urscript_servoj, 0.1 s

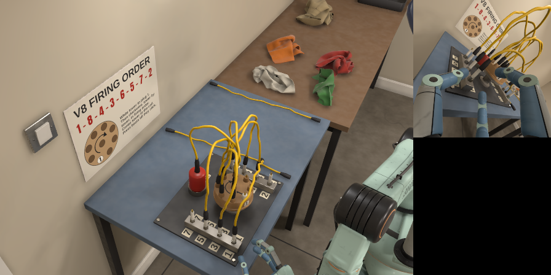R joints -78 70 95 96 -102 63, 291 394 910, 94 -35 6, -35 -90 25, 55, tips 0 -36 146, 31 17 147, -30 18 146. Torso joints 292. Base. Camera 113 960 1904, 37 -63 -69, -86 -52 1
servoj([-1.3563, 1.2249, 1.6529, 1.6673, -1.7735, 1.0968])
rq_move(156)
set_thumb([0.000, -0.036, 0.146])
set_index([0.031, 0.017, 0.147])
set_middle([-0.030, 0.018, 0.146])
set_torso([0.292])
set_base([0.000, 0.000, 0.0000])

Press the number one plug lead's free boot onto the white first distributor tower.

servoj([-1.3913, 1.1021, 1.8688, 1.5871, -1.5969, 1.0168])
set_thumb([0.000, -0.037, 0.146])
set_index([0.031, 0.018, 0.147])
set_middle([-0.030, 0.018, 0.147])
set_base([0.000, 0.000, 0.0001])
